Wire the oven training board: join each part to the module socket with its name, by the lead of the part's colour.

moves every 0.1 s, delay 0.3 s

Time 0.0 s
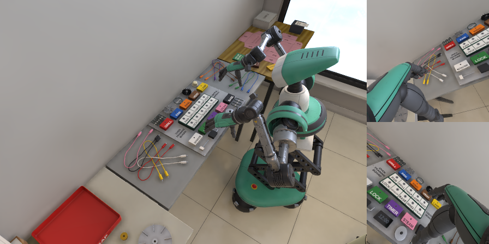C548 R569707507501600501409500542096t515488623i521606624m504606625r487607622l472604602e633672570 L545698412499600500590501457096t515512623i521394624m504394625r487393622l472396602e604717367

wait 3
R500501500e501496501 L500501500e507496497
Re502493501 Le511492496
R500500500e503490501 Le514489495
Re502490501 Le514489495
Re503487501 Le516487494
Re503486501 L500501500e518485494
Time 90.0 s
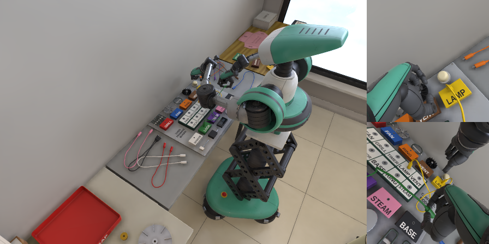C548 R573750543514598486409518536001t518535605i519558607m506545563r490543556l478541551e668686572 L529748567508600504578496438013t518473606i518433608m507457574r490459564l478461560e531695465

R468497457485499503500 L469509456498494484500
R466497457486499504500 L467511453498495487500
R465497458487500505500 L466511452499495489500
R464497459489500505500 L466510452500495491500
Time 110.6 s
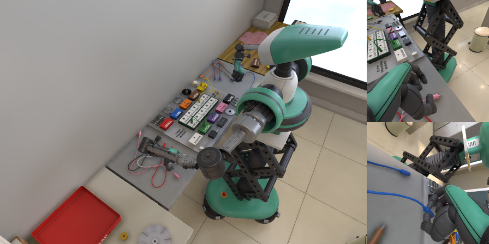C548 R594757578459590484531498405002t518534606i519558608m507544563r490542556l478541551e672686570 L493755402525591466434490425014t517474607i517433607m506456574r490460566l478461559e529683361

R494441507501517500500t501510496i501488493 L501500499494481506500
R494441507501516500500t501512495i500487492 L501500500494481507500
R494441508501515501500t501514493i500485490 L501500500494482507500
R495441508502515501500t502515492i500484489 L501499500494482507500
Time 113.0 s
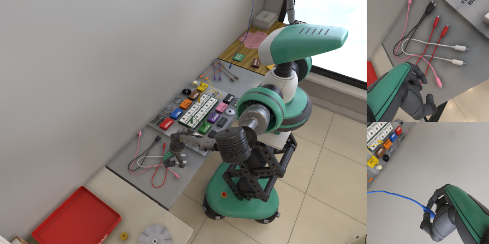C548 R597628603462564567417509445001t519535606i519557608m507545562r490543555l478542551e664667574 L495755401529588461578455456014t517474607i517433607m506456574r490460566l478461559e541648356

R501510499498501504500t501509496i502490494 L500500500494482509500
R500520500491496502500t501511495i502489493 L499501500494482509500
R498529501486493501500t501510496 L499501500494482509500
R497535500483492501500t501507497i502491494 L499501500494482509500
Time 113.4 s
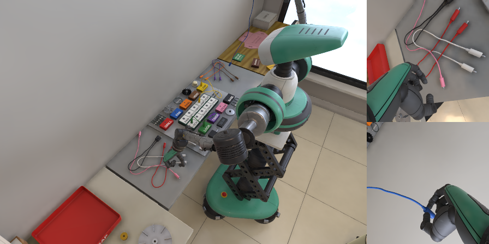C548 R599626604464552577410501457002t518534607i518557608m507545562r490543555l478542551e682666566 L494755401529588462591462481014t517474607i517433607m506456574r490460566l478461559e539651356

R495537496481492501500i502492495 L499500501494482508500
R492533491481492500500 L499500500494482508500
R488526487481492499500 L500500500494482509500
R484521482482491498500 L500504500495482509500
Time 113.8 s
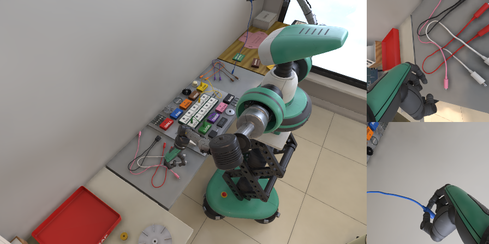C548 R598639603456565562414489451002t519534606i518557608m507545562r490543555l478542551e693663556 L494755401527589462596476511014t517474607i517433607m506456574r490460566l478461559e535660356

R480520478482491497500 L499511500495483509500
R476523474482492497500 L499520500495483508500
R472526470482493496500 L500527500495485508500
R470528466483493496500 L501529499497488506500
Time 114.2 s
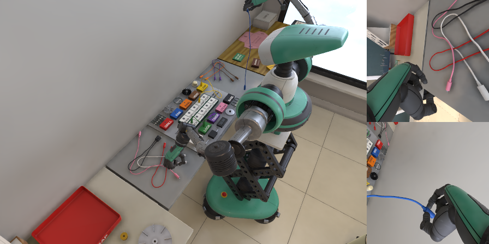C548 R593650596451579538419476446002t519534606i519557608m507545562r490543555l478542551e691664558 L494756401526589463592489537014t517474607i517433607m506456574r490460566l478461559e533672357

R469528465485493496500 L501524499
R470529464486494496500 L500516500499498501500
R469530464487495495500 L500507500
R469530464488496495500t500507497i501491494
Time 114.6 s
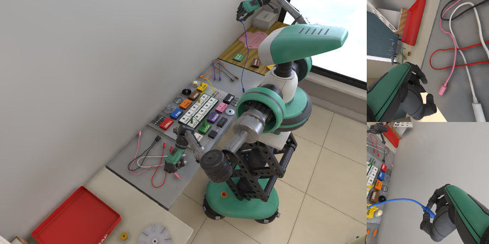C548 R582661583453587513423467445002t519534606i519557608m507545562r490543555l478542551e687666562 L494766401524590464584499554014t517474607i517433607m506456574r490460566l478461559e532687359

R469530465489497495500i501492495
R469530465489497495500i502491494
R469530464489497494500i502492495
R468530464489498494500
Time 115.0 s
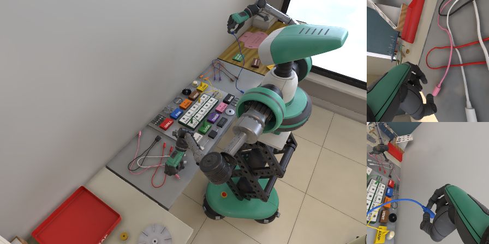C548 R569673568459591494425462446002t519534606i518557608m507545562r490543555l478542551e679670568 L493769401524590463584500555014t517474607i517433607m506456574r490460566l478461559e532689360

R468530464490499494500t500508497i501490494
R469531464490500493500t501510496i502489493
R469531464491500493500t501512495i503488492
R469531464491501493500t501513493i502486490
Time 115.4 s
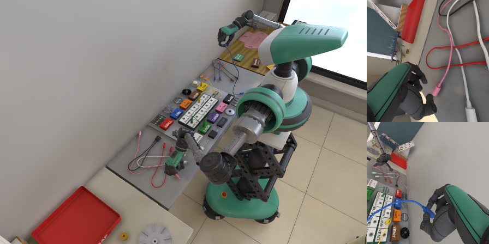C548 R558684555466592480424461449002t519534606i519557608m507545562r490543555l478542551e670675572 L494769401524590463584500555014t517474607i517433607m506456574r490460566l478461559e532689360

R468531464491501493500t502514493i501485489
R469531464492502492500t502515492i504484489
R469531464492503492500e463515499
R469531464493504492500
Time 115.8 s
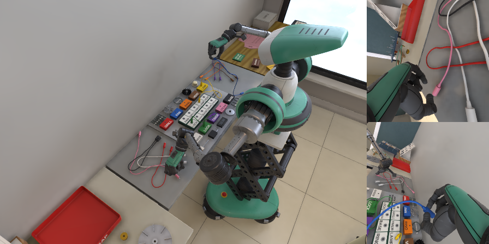C548 R544698538476591466419462455002t519534606i519557608m507545562r490543555l478542551e652685576 L493769401524590463584500555014t517474607i517433607m506456574r490460566l478461559e532689360

R469531464493505492500
R469531464493505492500
R469532465493506492500
R469532465493507492500
